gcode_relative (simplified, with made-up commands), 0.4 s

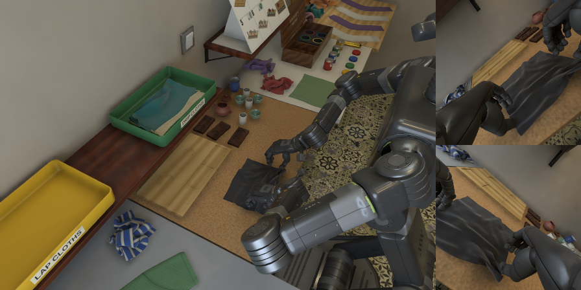R 361 -59 54, 4 3 -100, 100 8 4, 28, tips 15 25 124, 21 68 125, 4 69 125, -12 70 122, -28 71 110. L 342 134 46, 6 -3 -100, -99 11 -6, 26, tips 15 -26 124, 21 -67 125, 4 -67 126, -13 -68 121, -28 -70 109. Base. Camera 142 795 1047, 35 -60 -72, -87 -50 0

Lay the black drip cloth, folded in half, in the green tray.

T1 G91 G1 X-23.4 Y-1.7 Z-2.6 A0.0 B0.3 C0.1 S36.2
T1 M100 (thumb) -0.1 -3.7 0.0
T1 M100 (index) 0.0 3.0 0.0
T1 M100 (middle) -0.2 2.1 0.1
T1 M100 (ring) 0.0 1.5 0.0
T1 M100 (little) -0.1 3.0 0.0
T2 G91 G1 X-22.5 Y0.1 Z-3.4 A0.0 B0.0 C0.0 S33.0
T2 M100 (thumb) -0.2 3.2 0.0
T2 M100 (index) 0.0 -2.5 0.0
T2 M100 (middle) 0.0 -3.2 0.0
T2 M100 (ring) 0.0 -2.5 0.0
T2 M100 (little) 0.0 -2.6 0.0
